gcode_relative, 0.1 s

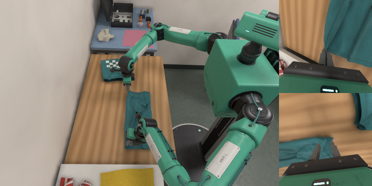R 584 -183 80, -7 0 -100, 0 -100 0, 36. L 571 199 48, 42 0 -91, -91 0 -42, 2. Base. Camera 570 647 999, -5 -65 -76, -100 2 5

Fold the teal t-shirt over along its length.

T2 G91 G1 X-4.5 Y0.3 Z-3.2 A0.0 B-3.4 C0.0 S0.0
